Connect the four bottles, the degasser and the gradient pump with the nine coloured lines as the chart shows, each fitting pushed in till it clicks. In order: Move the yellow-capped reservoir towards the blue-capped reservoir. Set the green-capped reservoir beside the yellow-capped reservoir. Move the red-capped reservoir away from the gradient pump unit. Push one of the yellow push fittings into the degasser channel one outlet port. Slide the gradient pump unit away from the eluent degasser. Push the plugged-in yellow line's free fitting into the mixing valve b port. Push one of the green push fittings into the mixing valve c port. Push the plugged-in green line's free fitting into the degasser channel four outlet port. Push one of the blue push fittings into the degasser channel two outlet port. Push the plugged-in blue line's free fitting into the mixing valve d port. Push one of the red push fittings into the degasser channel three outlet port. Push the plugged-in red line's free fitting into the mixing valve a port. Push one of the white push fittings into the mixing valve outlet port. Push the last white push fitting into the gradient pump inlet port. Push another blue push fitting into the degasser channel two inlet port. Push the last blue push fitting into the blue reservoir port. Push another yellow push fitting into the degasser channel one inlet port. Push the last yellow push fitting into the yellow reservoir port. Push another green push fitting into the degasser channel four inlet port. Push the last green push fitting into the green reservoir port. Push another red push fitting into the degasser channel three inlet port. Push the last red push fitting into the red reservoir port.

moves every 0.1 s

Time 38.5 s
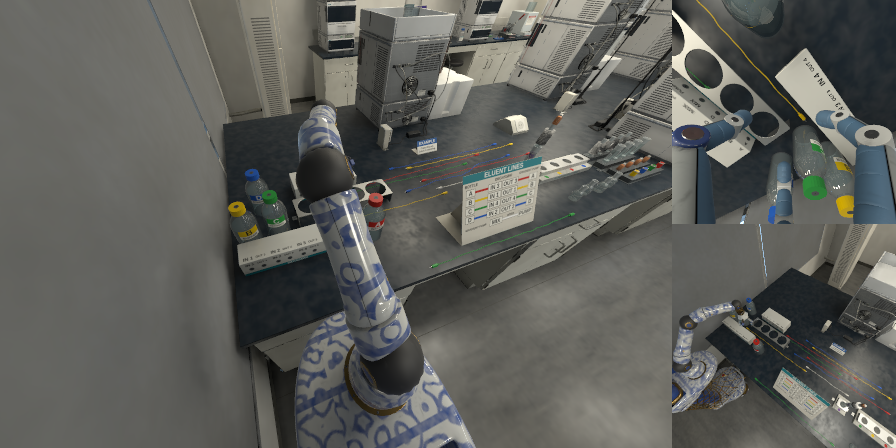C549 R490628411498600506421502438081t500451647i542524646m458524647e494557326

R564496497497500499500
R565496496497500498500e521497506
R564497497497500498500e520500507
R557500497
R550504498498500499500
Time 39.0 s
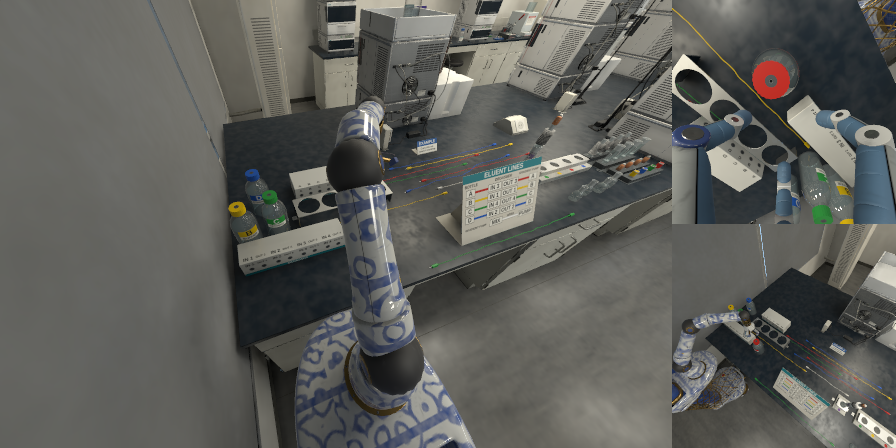C549 R523627409499600501422500438081t500451647i542524646m458524647e507555329

R538508498
R526512499
R513513499
R506511499
R501506500
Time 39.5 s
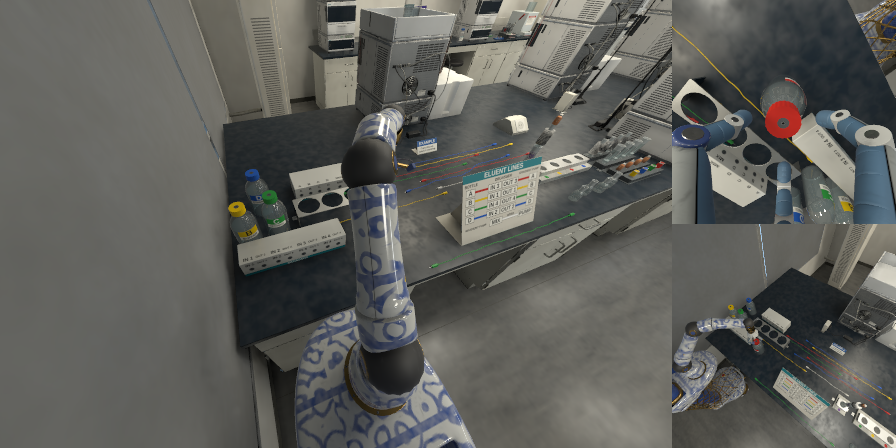C549 R536633408500600500422500438081t500451647i542524646m458524647e512556332

hold
hold
hold
hold
R498505501
R497512502
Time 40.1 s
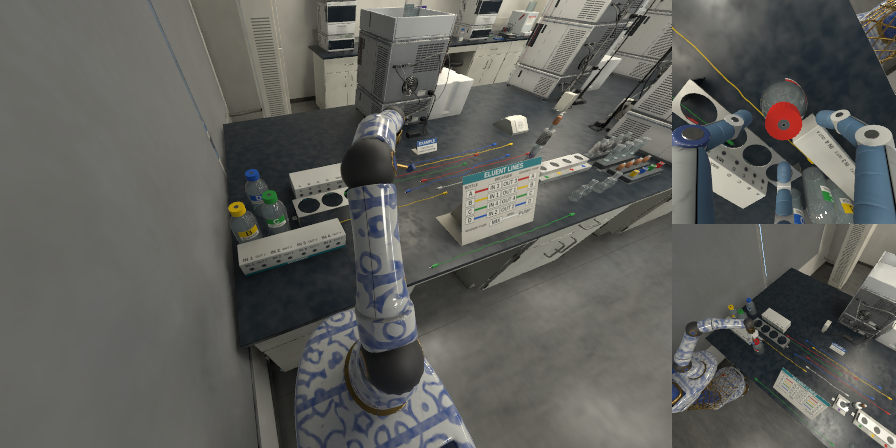C549 R535634409500600500421500438081t500451647i542524646m458524647e512557332

R498519501
R499524500
R500525500e495507506
R500524500t500503500i498498500m502498500
R499519500t500504500i496497500m504497500
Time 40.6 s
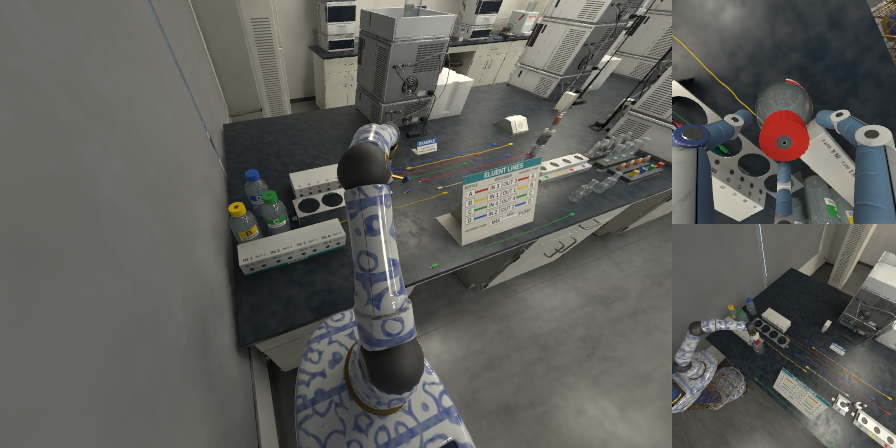C549 R535646409500600500422500438081t500452647i542524646m458524647e510560335

R500513500t500512498i486491498m514491497
R500508500t500504500i497498500m503498500
R500504500t500505500i496498500m504498500
Rt500503500i496498500m504498500
Rt500515497i482490495m519490495
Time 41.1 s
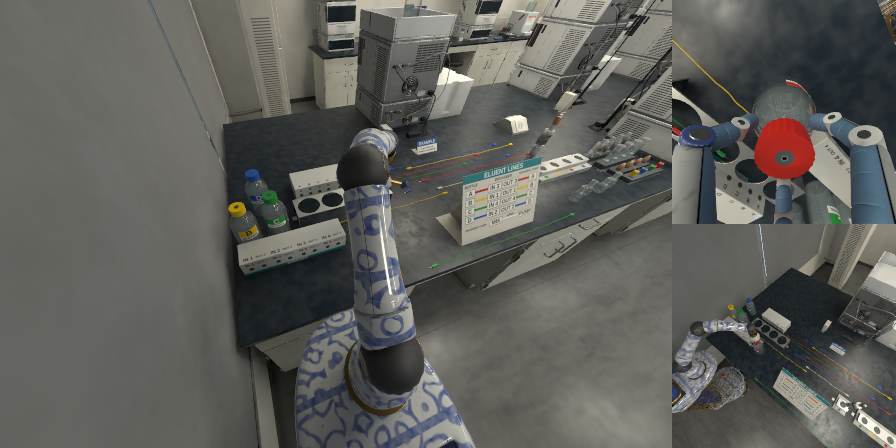C549 R535650409500600500422500438064t500460646i535520646m465520646e510561336

Rt500503501i497499501m503499501
Rt500503501i498499501m502499501
Rt500503500i495497500m505497500
Rt500519494i477487491m523487490
Rt500530487i464479479m536479478
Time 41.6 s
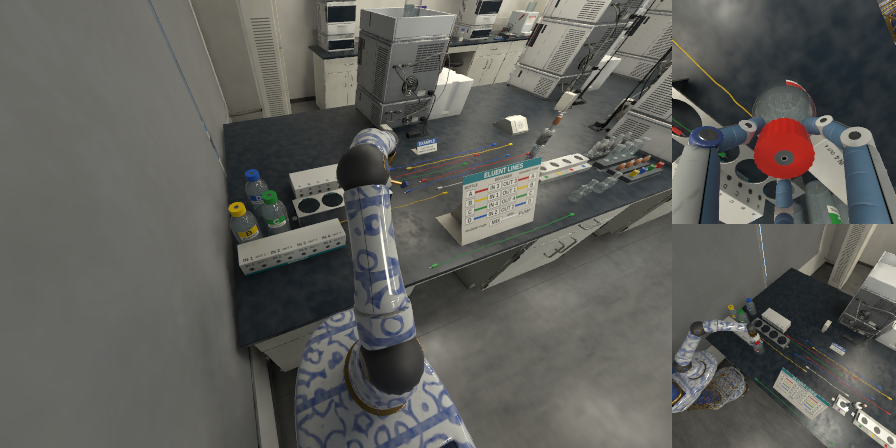C549 R535650409500600500421500438043t500469646i526515646m476514645e510561336

Rt500530485i464479475m536479475
Rm534480476
hold
Rt500528486
hold
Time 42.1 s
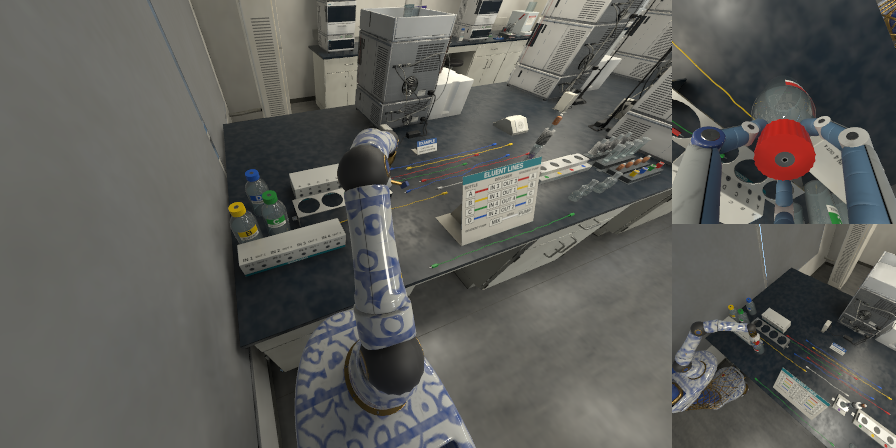C549 R535650409499600499421499438040t500471645i524514645m477514645e510562336

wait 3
R500498500
hold
R500497500
hold
hold
R500490499
R501483497
R505474491
R509468482501501499500
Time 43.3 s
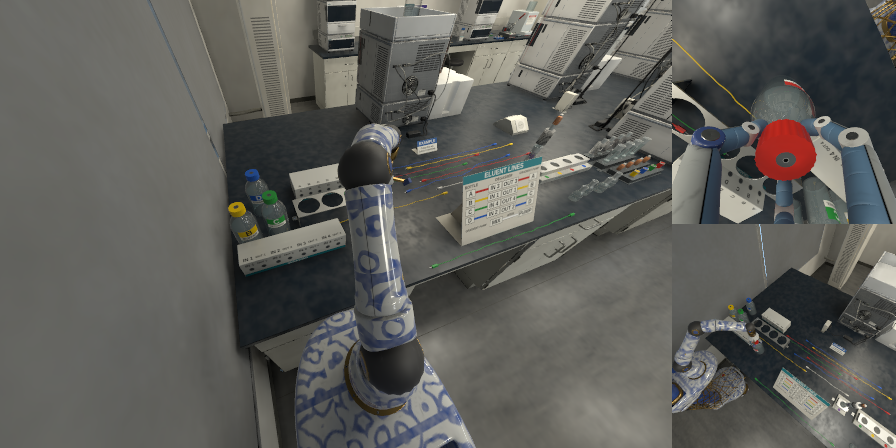C549 R536644406500600500421500438039t500472645i524514645m477514645e511559334

R514474471
R517485464e502477475
R519494460e503480476
R519496461500499499500
R520496460
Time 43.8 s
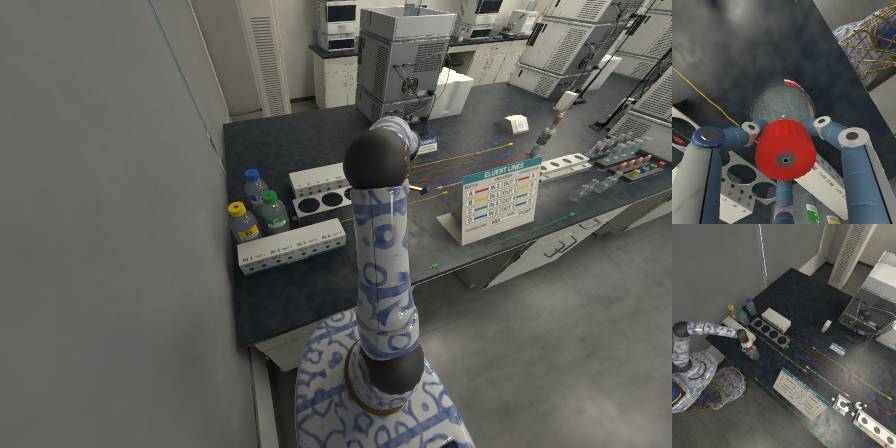C549 R545640388501600501421501438039t500472645i524514645m477514645e512547320

R520495460
R520496460
R519497461
R517501466500500500500
R514505472e504494489
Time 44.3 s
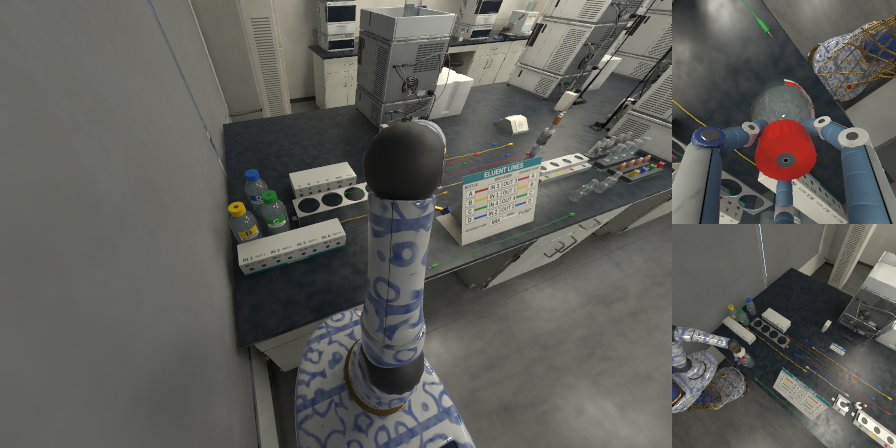C549 R555642368500600501421501438039t500472645i524514645m477514645e518539308

R509509482e501499498
R505510490e504501502
R502508495e506501502
R501504498e506500501
Rt500526488i465480476m534480476e504500500
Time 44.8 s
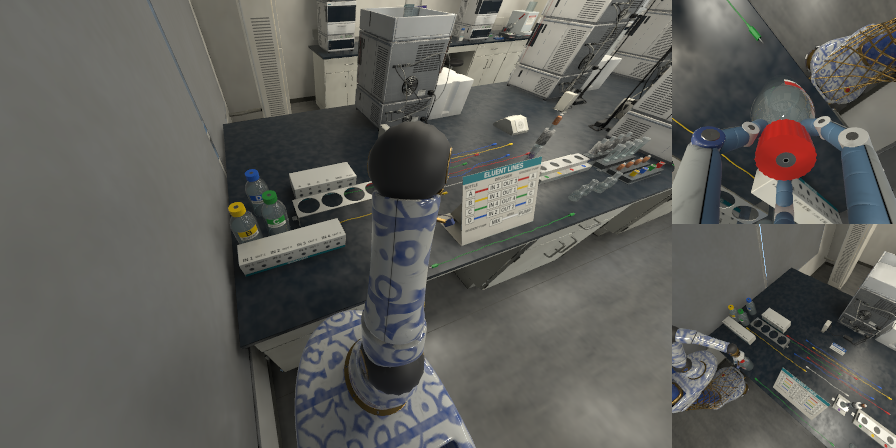C549 R557648364500600501421501438039t500472645i524514645m477514645e519539308

hold
R500495499
hold
R500496499
R500499500
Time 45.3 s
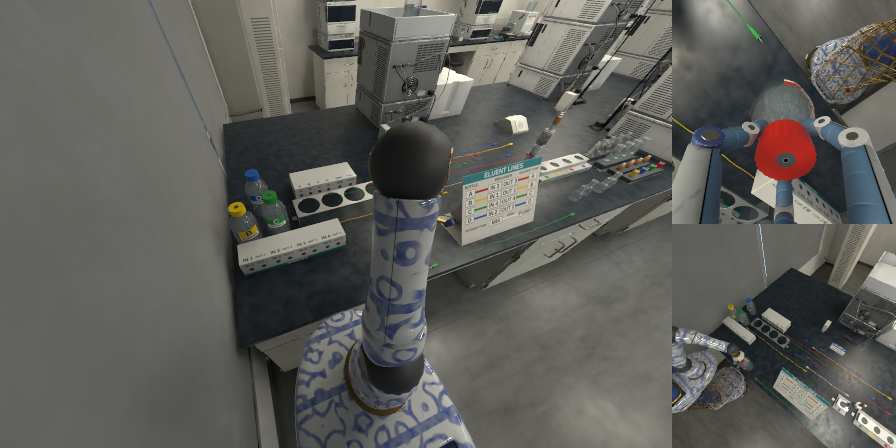C549 R557648364501600501421501438039t500472645i524514645m477514645e520539308

R500501500499500500500e504502503
R500502499e506502502
R500500499e505501500
R500500499e503500500
Re502500500
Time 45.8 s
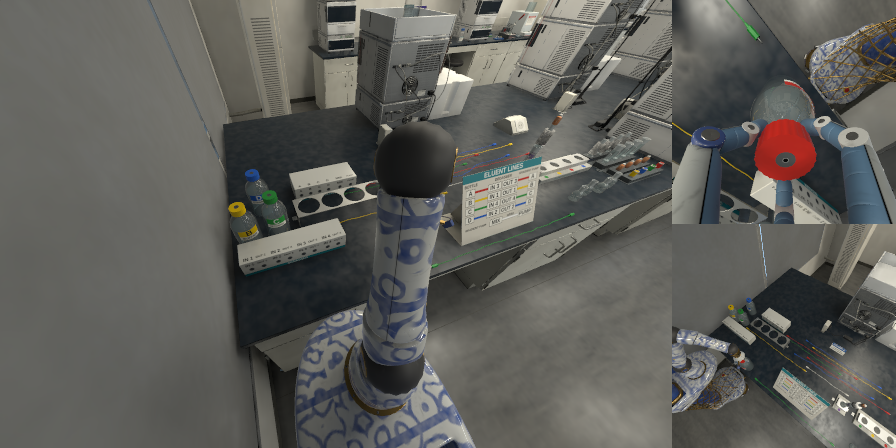C549 R557650364500600500421500438039t500472645i524514645m477514645e521539309

hold
hold
R500496500500500500500
hold
hold
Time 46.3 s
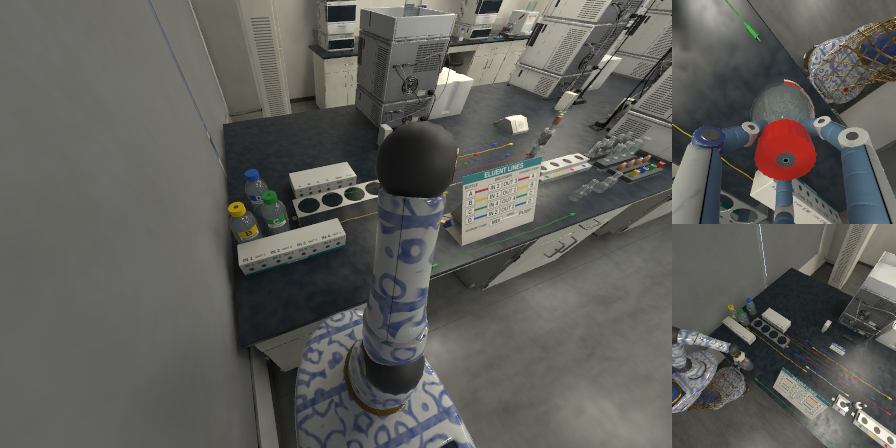C549 R557650364499600499421499438039t500472645i524514645m477514645e522539309

hold
R500500500t500523490i468483480m530482481
Rt500510497i485492494m514492494
Rt500499500i500500501m500500501
Ri501501500m499501500
Rt500499500i502501500m499501500
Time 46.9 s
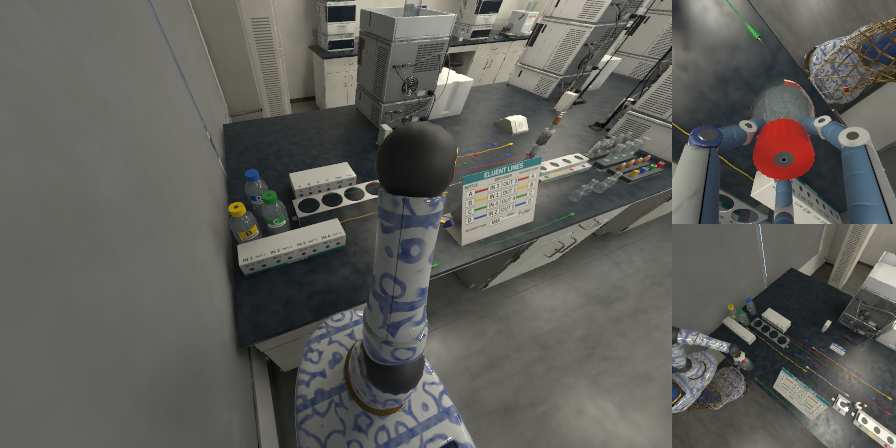C549 R558650365500600500421499438044t500468645i526514646m475514646e522539310

Rt500500499i502502499m499501499
Rt500497500i504503500m496503500
Rt500490500i510506500m487507500
Rt500486500i511506501m487508501
Rt500486500i509505501
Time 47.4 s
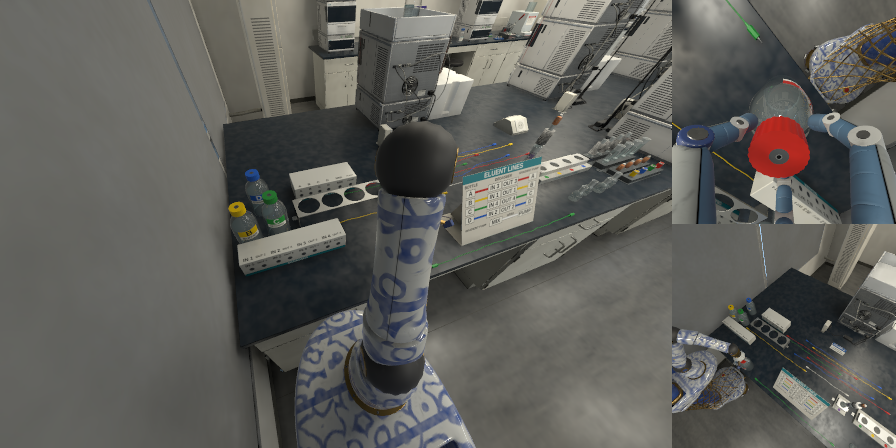C549 R557650364500600500421500438068t500456646i535520646m465521646e522539310

Rt500495501m495503501
Rt500501501
hold
Rt500502500
Rt500501500
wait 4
R500500499
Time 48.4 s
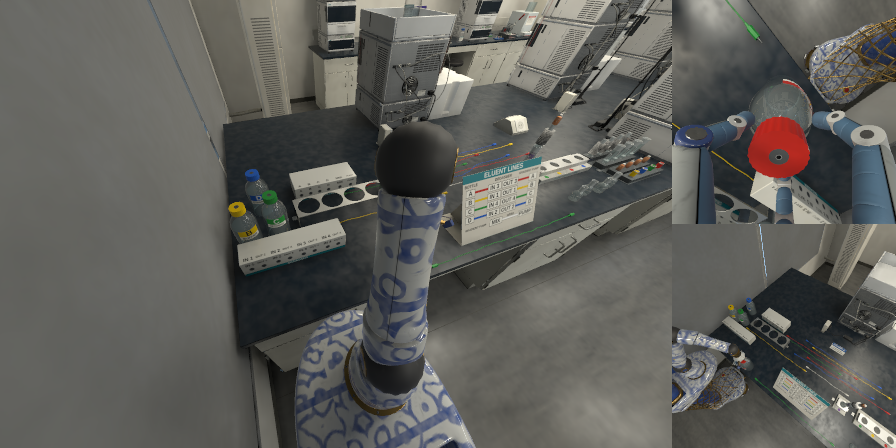C549 R557650364500600500421500438073t500455647i538522647m461523647e522539310

R500501499501500499500
hold
hold
R500490501t500502500i499499500m501499500
R499480503t500507500i494496500m506496500
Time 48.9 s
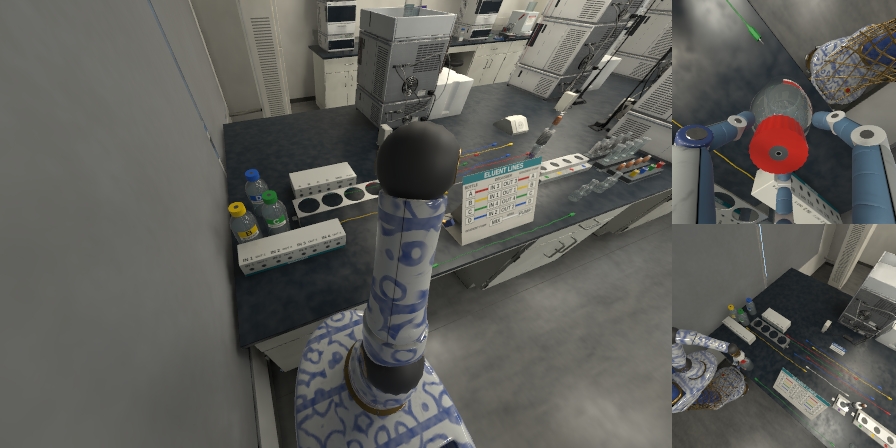C549 R557648364501600501421501438072t500456647i538522647m462522647e522539308

R498469512501500498500t500512500i490494500m510494500
R497465525502501496500t500512500i489494500m510494500
R495477541505503490500t500512500i493496500m511494500
R492492555508505484500t500512500i500501499m511494500
R490503562510505482500t500504499i494497498m505497498e470518530
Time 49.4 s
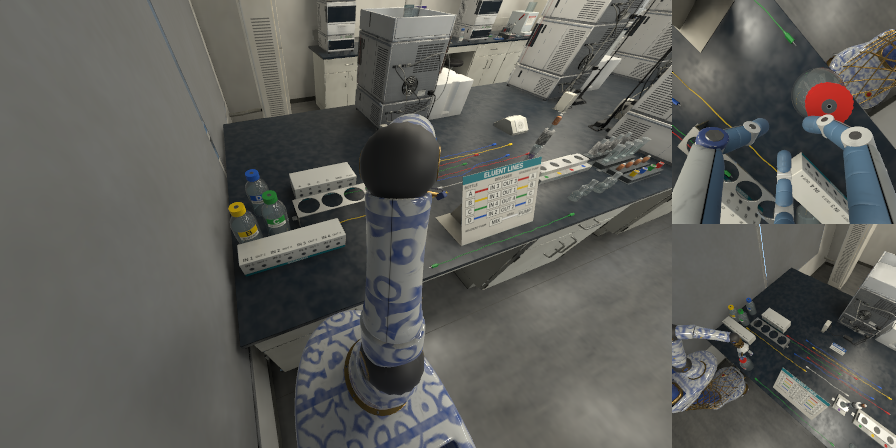C549 R555637384518598508420519443043t500474647i530517647m476514647e517539309

R491507563511505482500t500514494i480488492m517490492e466524534
R491513563512505482500t500503500i495497500m503498500e464531537
R492519562512504483500i499499502e464538538
R492529558512503484500t500496502i504502503m496502503
R493537553512503485500t500510496i485492494m513492494
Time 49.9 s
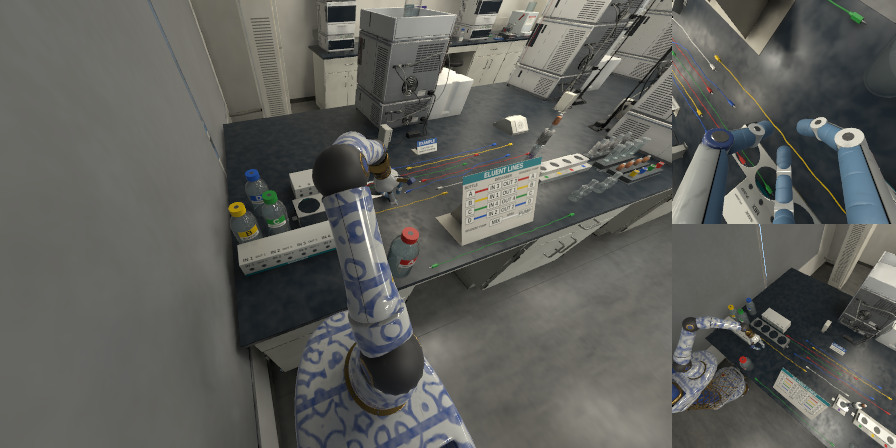C549 R552646416546585523427552456030t500478646i522512646m481511646e499557329

R493545548511503487500t500499500i499500500m499501500
R494549544509502489500t500502500i497498499m503498499
R495548539506501492500t500494503i506503504m492505504
R497542533504500495500i503502502
R498533527
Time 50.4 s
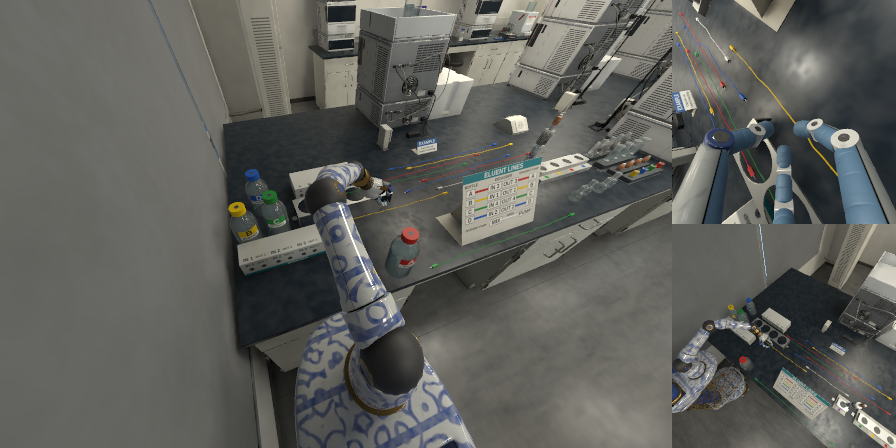C549 R549668437559575530434566465027t500478646i519511646m482511646e492587345

R499524521
R499515515
R499509509
R500504504
hold
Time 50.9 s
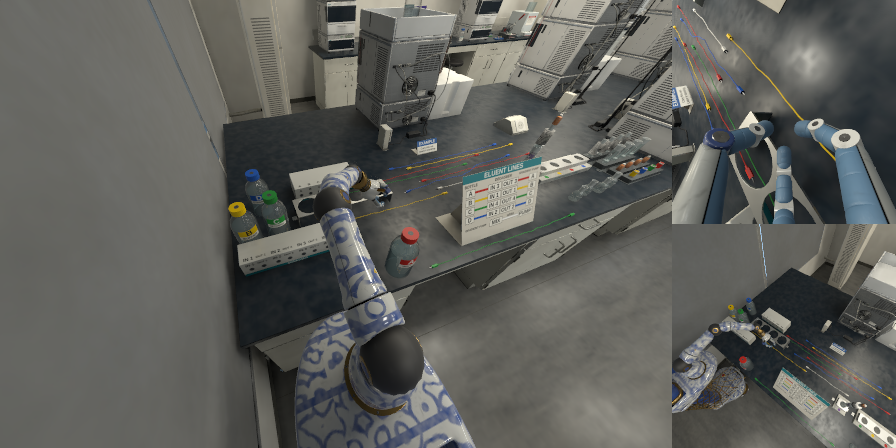C549 R549674443559574531434567465029t500478647i519511646m481511647e495597350

hold
hold
hold
B500496500
B500488500
B500479500
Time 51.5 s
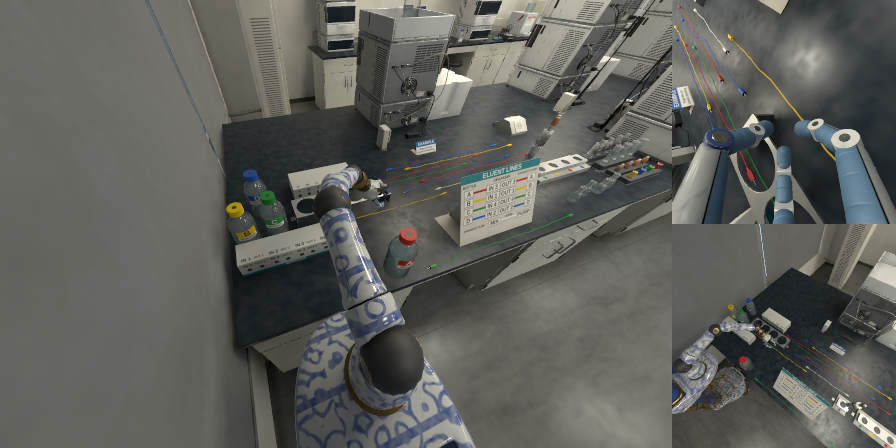C549 R549674443559574531435567465029t500478647i519511646m481511647e494597350

B500471500
B500463500
B500456500
B500451500
B500446500
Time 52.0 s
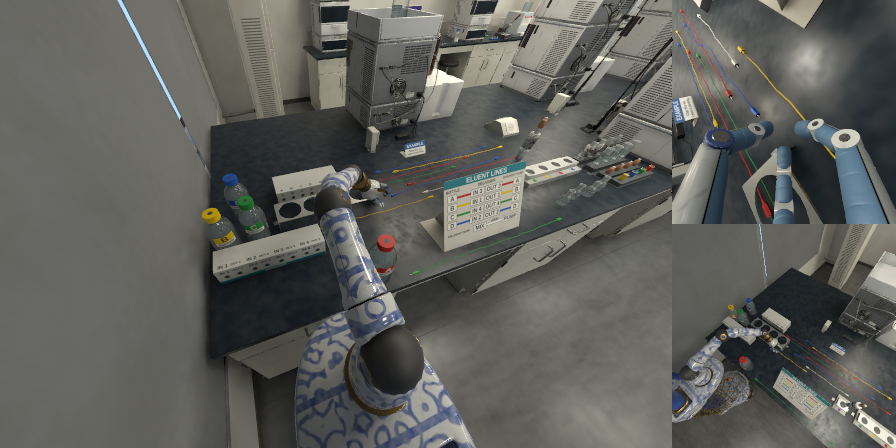C549 R549674443559574531434567465029t500478647i519511646m481511647e495597350

B500443500
B500441501
B500441500
B500441500
B500444500
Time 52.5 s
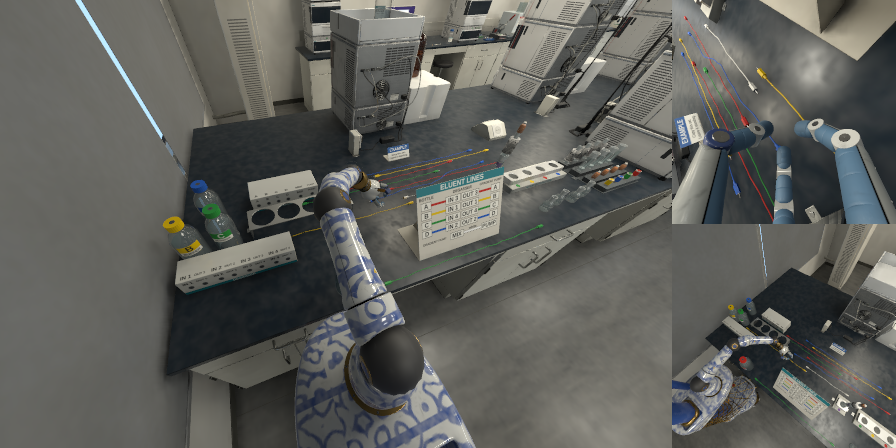C549 R549674443559574531434567465029t500478647i519511646m481511647e492597349

B500447500
B500453500
B500458500
B500466500
B500473500
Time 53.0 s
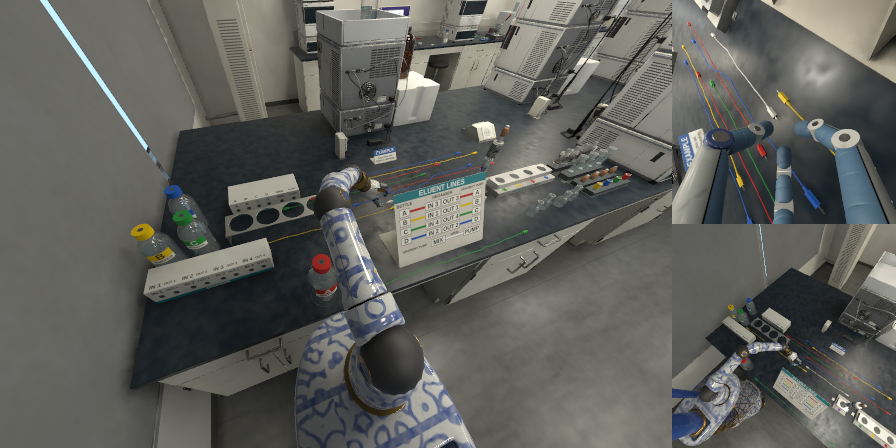C549 R549674443559575531434567465029t500478647i519511646m481511647e493597349

B500482500
B500491500
hold
hold
R505506498500501500500
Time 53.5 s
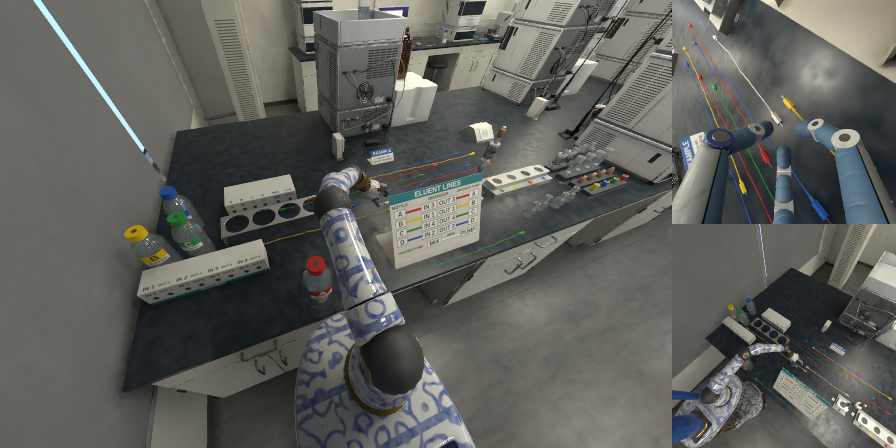C549 R549674443559574531434567465029t500478647i519511646m481511647e495597350

R509513497500503500500
R510518499
R508519502
R506516503
R504510502
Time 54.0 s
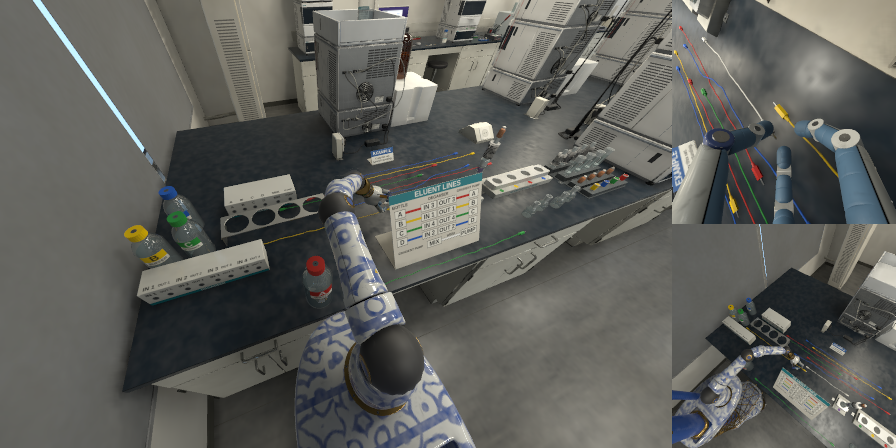C549 R553683443560574529434567466029t500478647i519511646m481511647e498603352

R502504501
hold
hold
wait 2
R508501504
R516502509
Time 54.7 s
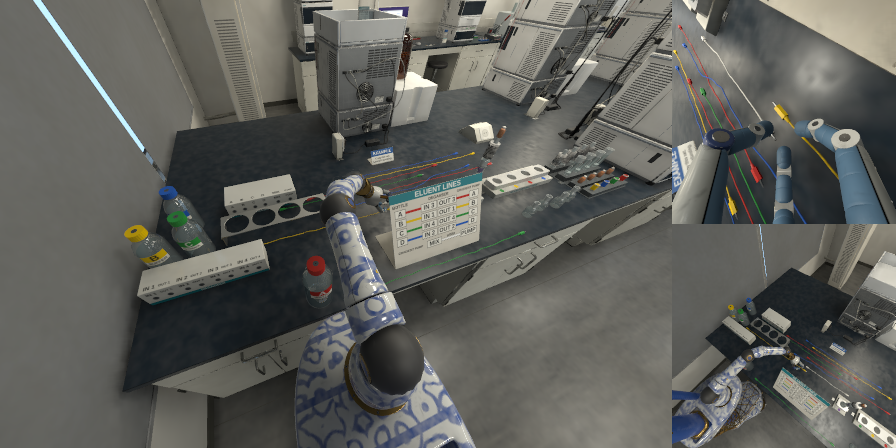C549 R554684443560574530434567466029t500478647i519511646m481511647e500605353

R523507513501499500500
R525511514
R519516510
R511517506501499500500
R504515502
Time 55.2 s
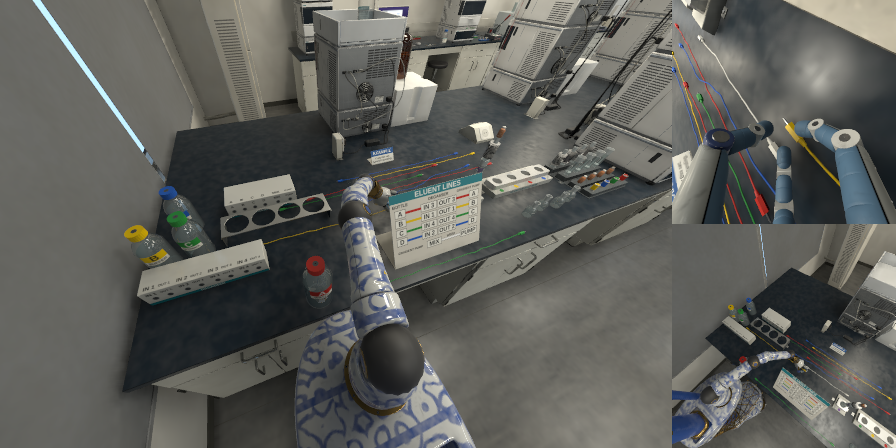C549 R564690449560574531434567466029t500478647i519511646m481511647e511615356

R501512501
R500508501
R500505500
hold
hold
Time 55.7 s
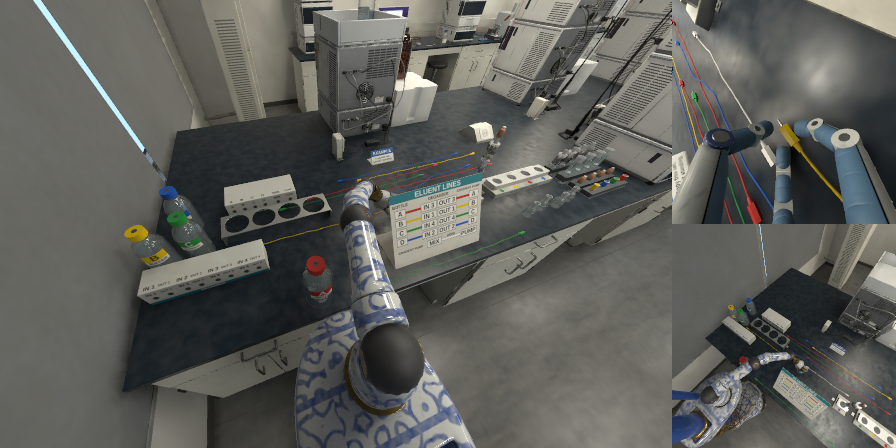C549 R564694449560574532434567466028t500478647i519510646m481510646e512618356

hold
Rt500503500i498500501m502500500
R501502500t500503499i497499499m504499499
Rt500511496i487493494m514493494
Rt500518491i478488487m522488487
Rt500517492i480489488m520489488
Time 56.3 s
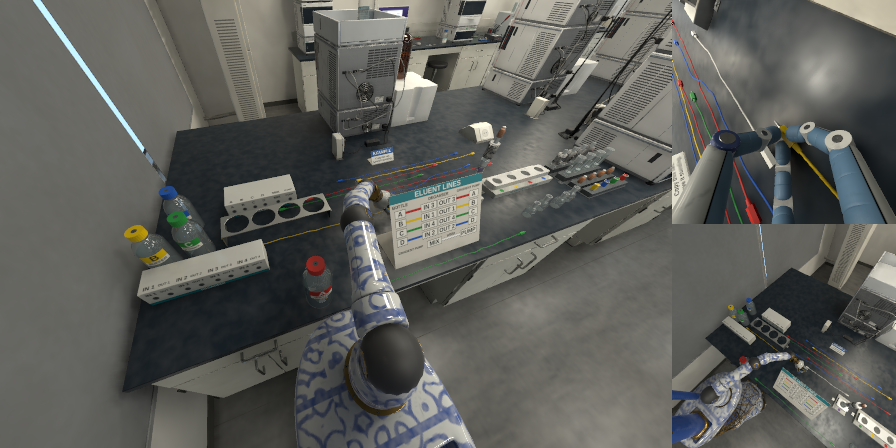C549 R565695449560574531434567466004t500492641i511503642m490503642e512618356

Rt500510495i485493491m515493491
R500500500t500511493i478491484m523491484
Rt500513491i474489480m526489480
R500501500t500515490i472487477m528488477
Rm528487476
